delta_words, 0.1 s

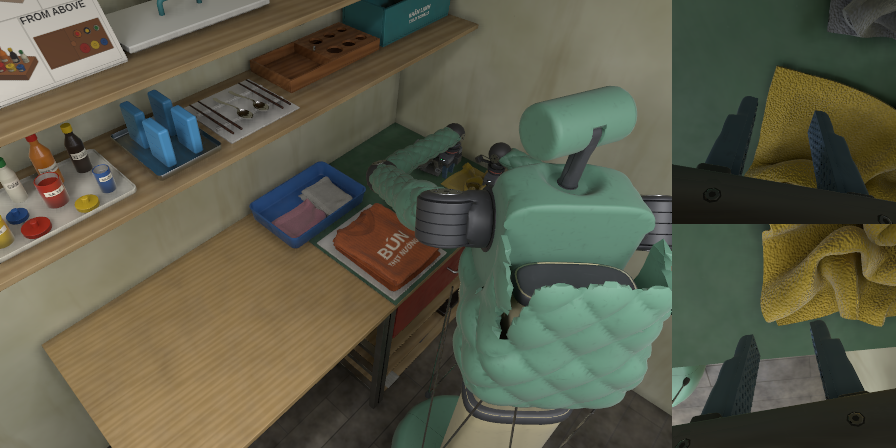R 647 1367 1560, 2 100 4, 58 -4 81, 40. L 493 1366 1691, 4 100 4, 66 -6 75, 40. Base. Camera 1440, 0 71 71, 100 0 0

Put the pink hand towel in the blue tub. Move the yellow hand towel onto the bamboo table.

R right 1 down 9 away 1 ccw 1 L down 11 away 2 cw 2 B500500500
